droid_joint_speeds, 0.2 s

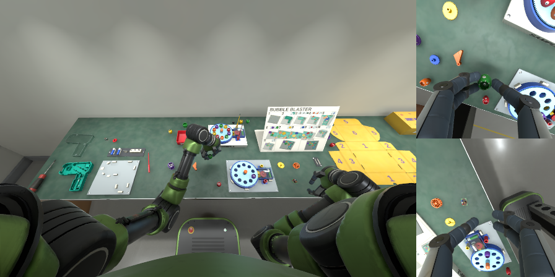R joints 58 -6 138 24 -98 152, 297 -482 914, 0 0 -100, -94 34 0, 24, tips 0 -21 145, 12 20 146, -12 20 146. L joints -25 11 112 27 -95 141, 479 -14 878, -1 4 -100, 30 -95 -4, 18, tips 0 18 145, 12 -17 147, -12 -17 146. Torso joints 569. Base. Head 0 54. Camera 105 -1 1565, 58 0 -81, 0 -100 0

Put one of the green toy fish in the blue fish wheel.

[0.00, 0.00, 0.00, 0.00, 0.00, 0.00, 0.81, 0.000, 0.000, 0.000, 0.000, 0.000, 0.000, 0.000, 0.000, 0.000, -0.49, 0.12, -0.25, 0.11, -0.05, -0.28, 0.98, 0.000, 0.000, 0.000, 0.000, 0.000, 0.000, 0.000, 0.000, 0.000, 0.000, 0.000, 0.000, 0.00, 0.00, 0.00]
